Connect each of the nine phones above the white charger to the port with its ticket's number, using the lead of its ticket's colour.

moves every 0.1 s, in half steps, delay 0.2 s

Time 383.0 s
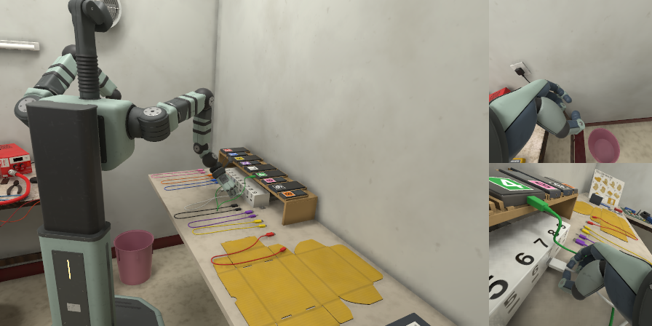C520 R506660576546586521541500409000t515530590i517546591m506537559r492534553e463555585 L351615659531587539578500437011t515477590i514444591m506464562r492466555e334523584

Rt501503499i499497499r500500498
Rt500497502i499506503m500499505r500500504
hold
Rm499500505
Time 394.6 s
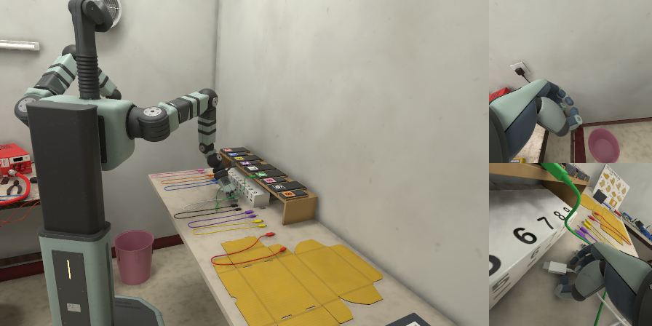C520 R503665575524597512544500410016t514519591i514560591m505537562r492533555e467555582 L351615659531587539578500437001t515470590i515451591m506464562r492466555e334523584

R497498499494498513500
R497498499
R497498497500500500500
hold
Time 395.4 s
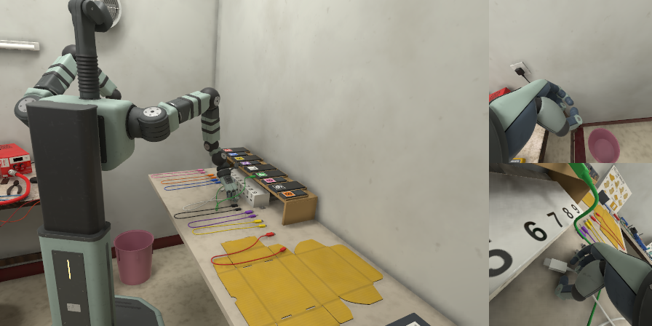C520 R502665575511599506547500412016t514519591i514560591m505537562r492533555e470554580 L351615659531587539578500437001t515470590i515451591m506464562r492466555e334523584

R503498501500466500500
R504498501500466500500
R504498501500468500500
R503500501502480499500
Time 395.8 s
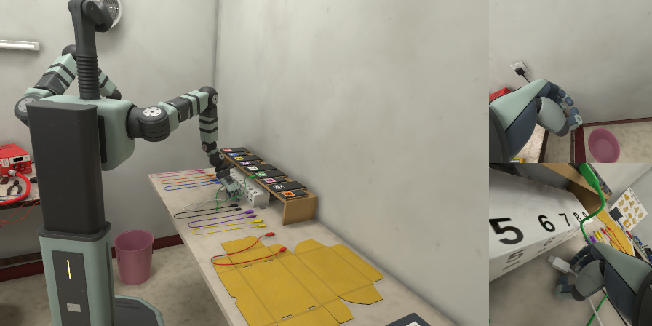C520 R503665575509599508568500427016t514519591i514560591m505537562r492533555e468553581 L351615659531587539578500437001t515470590i515451591m506464562r492466555e334523584

hold
R497502499
R497504499500500500500
Rt500504500i500497500
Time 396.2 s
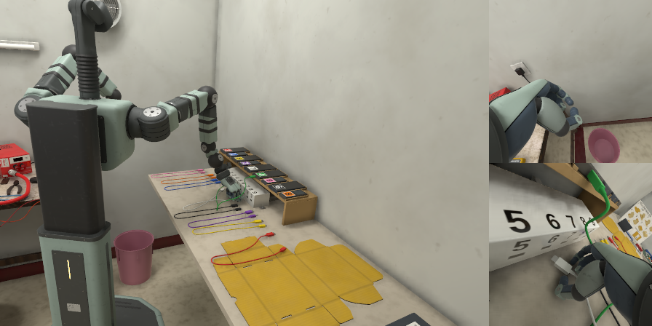C520 R504666576508599510576500436016t514519591i514560591m505537562r492533555e467552582 L351615659531587539578500437001t515470590i515451591m506464562r492466555e334523584

Rt500505500i500495500
hold
Ri500495500
Ri500495500
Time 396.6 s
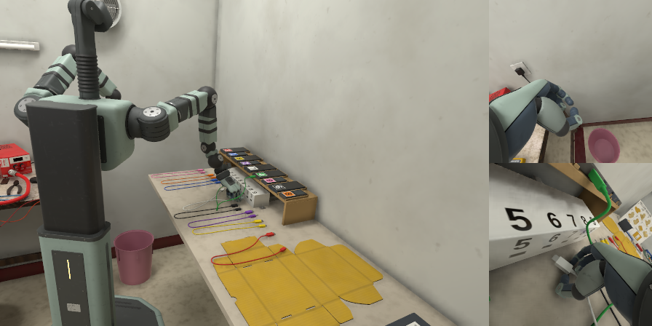C520 R504666576508599510577500436011t514522590i514556591m505536562r492533555e467553582 L351615659531587539578500437001t515470590i515451591m506464562r492466555e334523584

Rt500502500
Rt500502500i500495500
Rt500503500i500495500
Rt501500500i500499500
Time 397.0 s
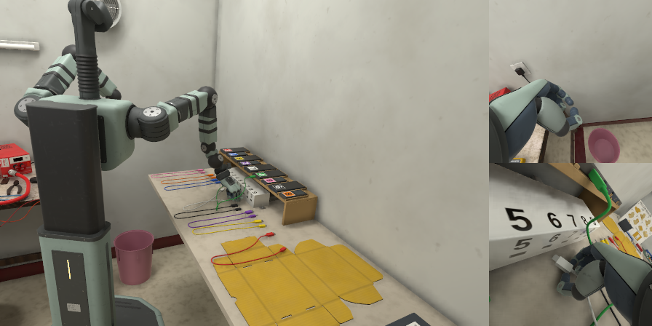C520 R504666576508599510577500436007t514525590i515552591m505536562r492533555e467553582 L351615659531587539578500437001t515470590i515451591m506464562r492466555e334523584

Rt501503499i501496498m500500498r500501498
Rt501505498i501495497m500500497r500500497
Ri501495498
Rm500500497r500500498
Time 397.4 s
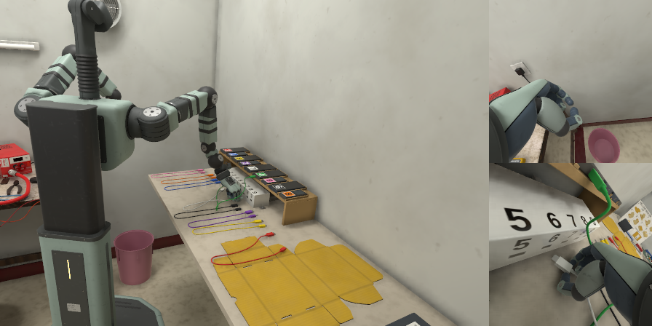C520 R504666576508599510577500436005t515525590i515550591m505536561r492534554e467553582 L351615659531587539578500437001t515470590i515451591m506464562r492466555e334523584

Rm500500497r500500498
hold
Rm500500497r500500498
hold
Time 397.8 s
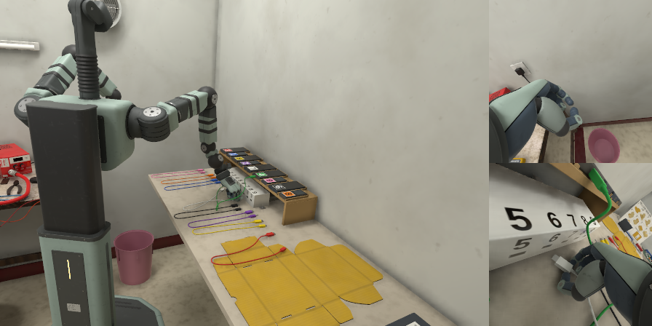C520 R504666576508599510577500436005t515526590i515550591m505537558r492534552e467553582 L351615659531587539578500437001t515470590i515451591m506464562r492466555e334523584

Rm500500498r500500498
Rm500500498r500500498
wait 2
R497494497501506497500t501509497i502492496m500501500r500501499
R495490498504514494500t501514494i502487493
R495486498507522491500t502516492i503485491m500501500
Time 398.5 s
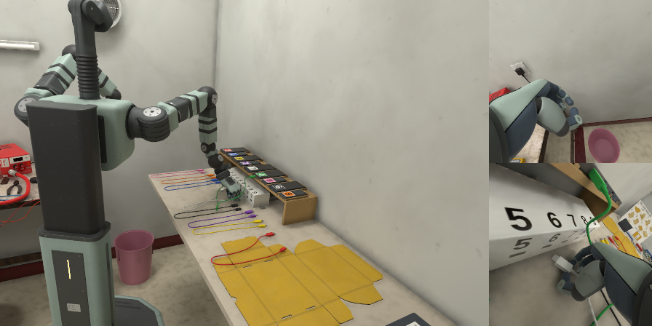C520 R504666576508599510577500436005t515526590i515550591m505537554r492534548e467553582 L351615659531587539578500437001t515470590i515451591m506464562r492466555e334523584

R494486496509528490500r500501499
R494486496509530490500m500500499
R497486497507530489500
R499486496506530487500r500501500
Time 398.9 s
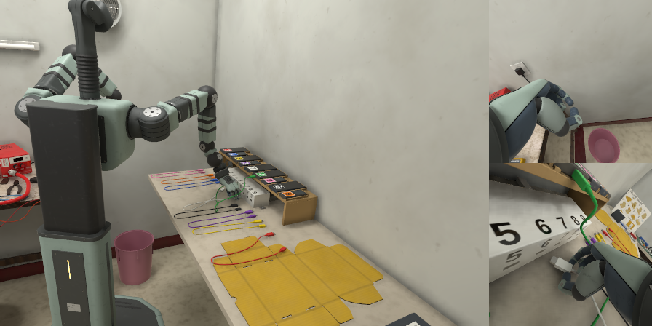C520 R503664576515598513566500425004t514527590i515549591m505538554r492535548e467552582 L351615659531587539578500437001t515470590i515451591m506464562r492466555e334523584

R499488496506526487500
R499492496504516492500
hold
hold
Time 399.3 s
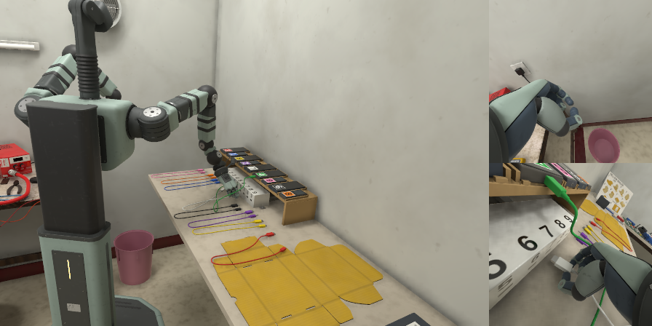C520 R504661575526596513547499412003t515527590i515549591m505537553r492536547e467552582 L351615659531587539578500437001t515470590i515451591m506464562r492466555e334523584

hold
R502500499502504499500
R505500502505508496500
R507500502505508496500
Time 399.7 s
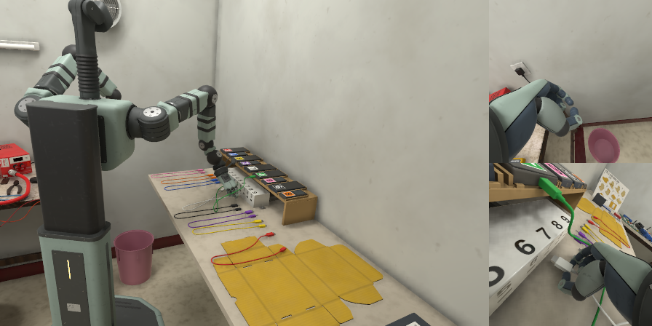C520 R504661575528595513545499411003t515527590i515549591m505537553r492536547e467552581 L351615659531587539578500437001t515470590i515451591m506464562r492466555e334523584

R506498500505508496500
R506498500
R507498502
R504498501
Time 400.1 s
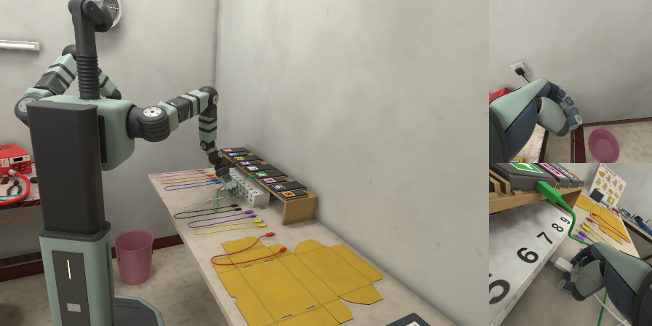C520 R506661576531594515539501408003t515527590i515549591m505537553r492536547e468552581 L351615659531587539578500437001t515470590i515451591m506464562r492466555e334523584

R503498501
R501496502
hold
R501496502
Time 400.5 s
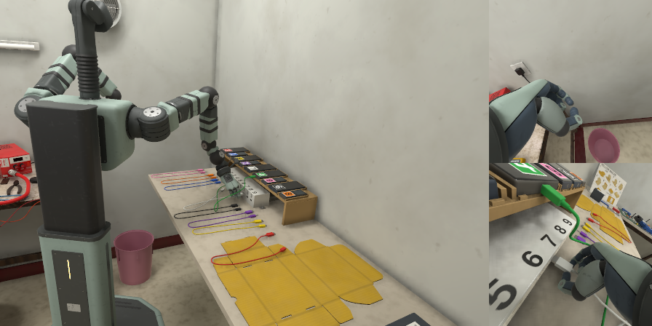C520 R507661576531594515539501408003t514527590i515549591m505537553r492536547e468553581 L351615659531587539578500437001t515470590i515451591m506464562r492466555e334523584

R501496504
hold
R503498503
R505500502
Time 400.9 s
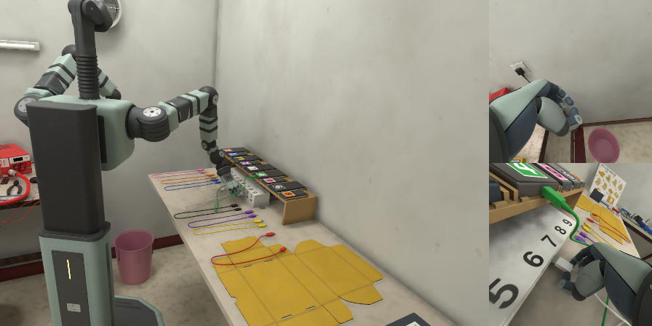C520 R507661577531594515539501408003t514527590i515549591m505537553r492536547e468552581 L351615659531587539578500437001t515470590i515451591m506464562r492466555e334523584

R507500502
R507498502
hold
hold
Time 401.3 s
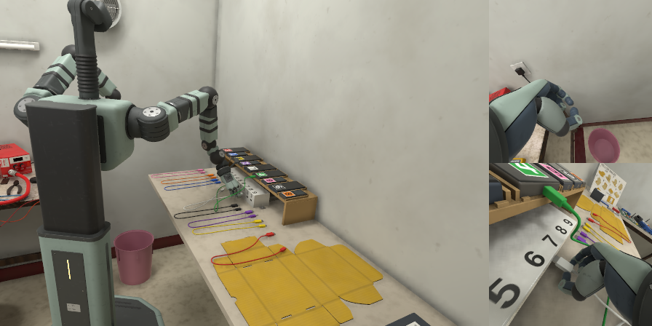C520 R507661577531594515539501408003t514527590i515549591m505537553r492536547e468553581 L351615659532587539578500437001t515470590i515451591m506464562r492466555e334523584

R503498501
R500498500
R498500501
hold
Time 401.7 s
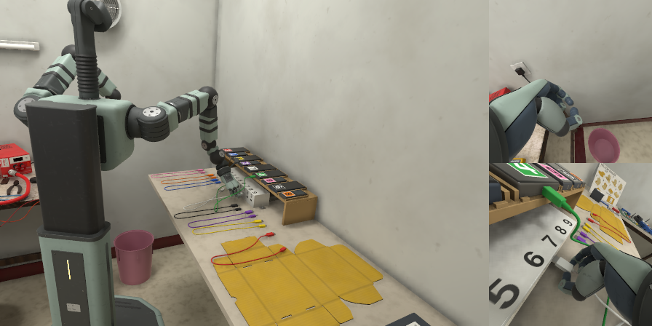C520 R507661577531594515539501408003t514527590i515549591m505537553r492536547e468553581 L351615659531587539578500437001t515470590i515451591m506464562r492466555e334523584

R498498501
R498498501
R499498503
R501498502
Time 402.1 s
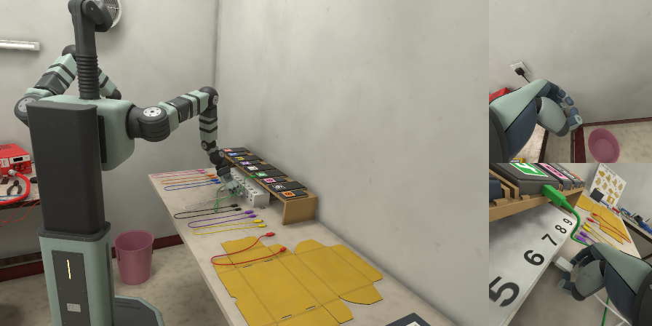C520 R507661577531594515539501408003t515527590i515549591m505537553r492536547e468553581 L351615659531587539578500437001t515470590i515451591m506464562r492466555e334523584

R503498501
R504498501
R504498501
R506498500
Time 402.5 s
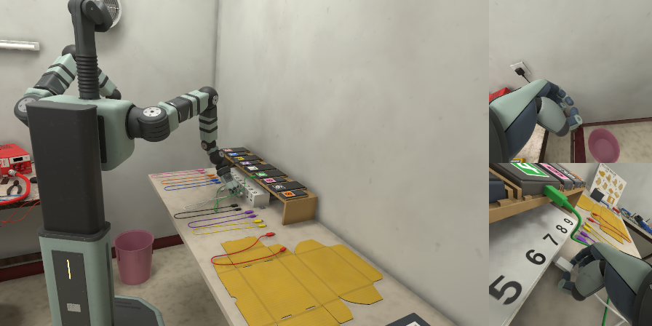C520 R507661577531594515539502408003t515527590i515549591m505537553r492536547e468553581 L351615659531587539578500437001t515470590i515451591m506464562r492466555e334523584

hold
hold
hold
R503498501
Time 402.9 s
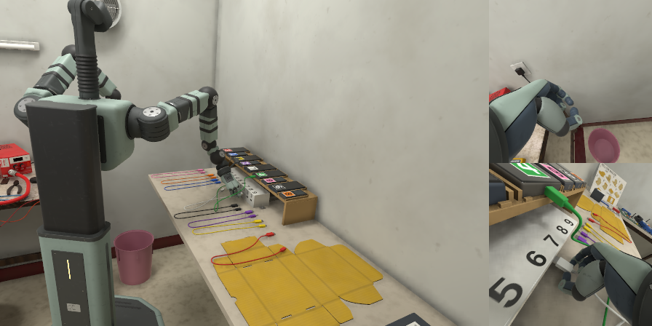C520 R507661577531594515539502408003t514527590i515549591m505537553r492536547e468553581 L351615659531587539578500437001t515470590i515451591m506464562r492466555e334523584

R500500500
R500500500504500501500
R500500500505500502500
R503500501497500499500
R503498501490500495500
R503498503
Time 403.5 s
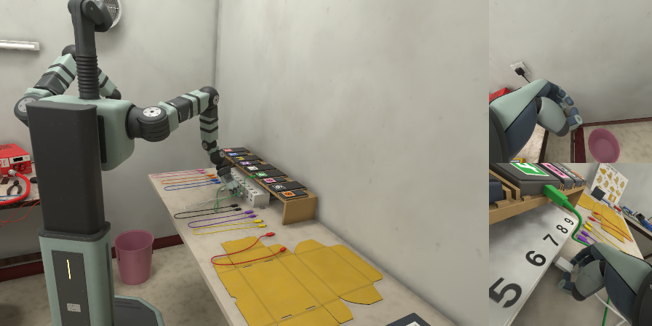C520 R507662577530594517539504408003t514527590i515549591m505537553r492536547e469552580 L351615659531587539578500437001t515470590i515451591m506464562r492466555e334523584

R505498502503500501500
R507498502
R507496502
hold
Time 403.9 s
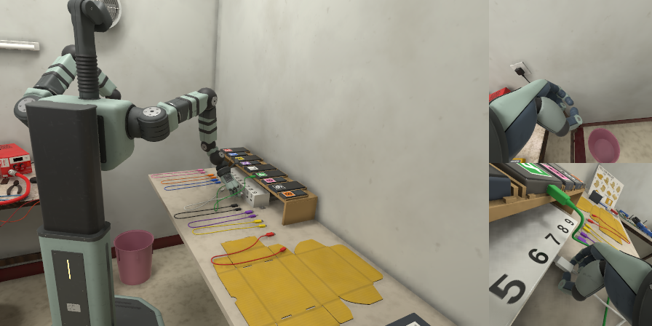C520 R507662578532594513539500408003t514527590i515549591m505537553r492536547e468554582 L351615659532587539578500437001t515470590i515451591m506464562r492466555e334523584

hold
hold
hold
R507498502497498497500t503517491i504483490
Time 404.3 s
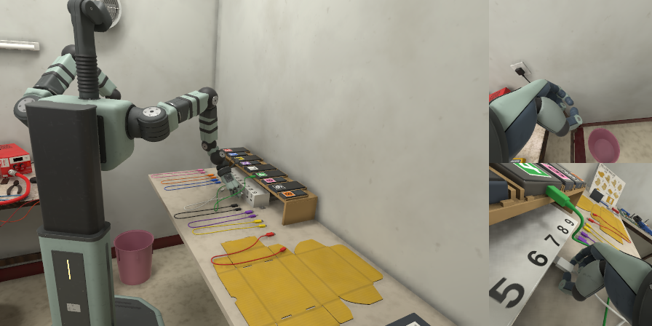C520 R507661577531594514539501408003t514527590i515549591m505537553r492536547e468554581 L351615659532587539578500437001t515470590i515451591m506464562r492466555e334523584

R507498502492498496500t503519490i504482488
R506496504489500493500t504519489i504481487
R506496504489500493500
R506498504499500498500
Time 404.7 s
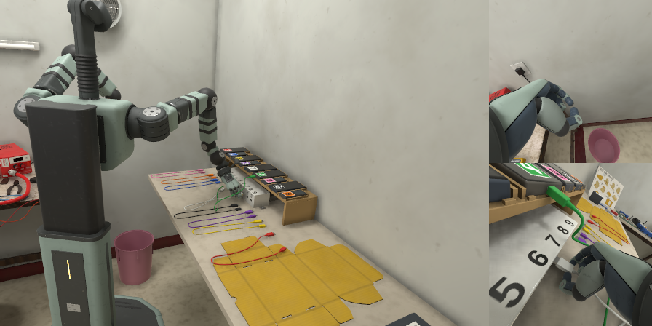C520 R508661577532594511539497408003t513528589i515549591m505537553r492536547e467555583 L351615659531587539578500437001t515470590i515451591m506464562r492466555e334523584

R506498504510500503500
R508498504505498502500
R508498504497498499500
R508498506
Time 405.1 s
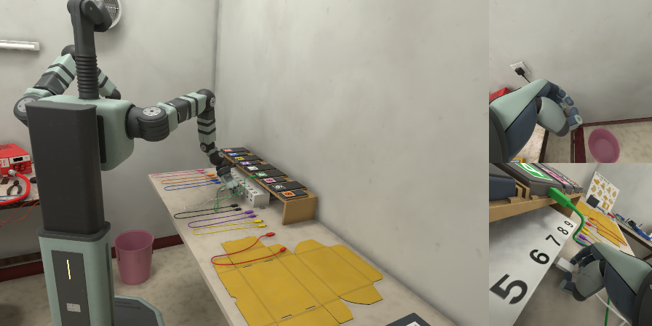C520 R508661577534594510538496408003t513528589i515550591m505537553r492536547e466555583 L351615659532587539578500437001t515470590i515451591m506464562r492466555e334523584

R506498506502500499500
hold
hold
R508498506t505522487i505478484
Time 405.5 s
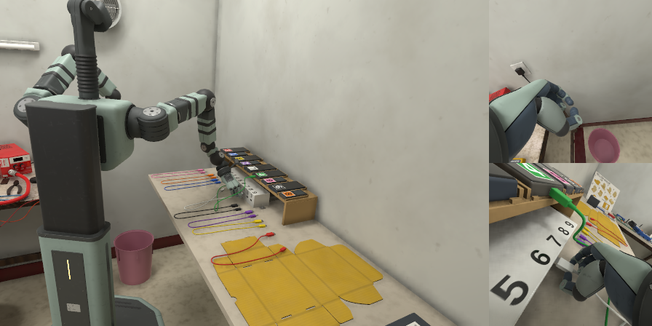C520 R508661577534594509539495408002t513528589i515550591m505537553r492536547e466556583 L351615659532587539578500437001t515470590i515451591m506464562r492466555e334523584

R511498507499500498500t505524485i505476482
R512496509497500499500i506476481
R512496511497498499500
R513498512i506475480
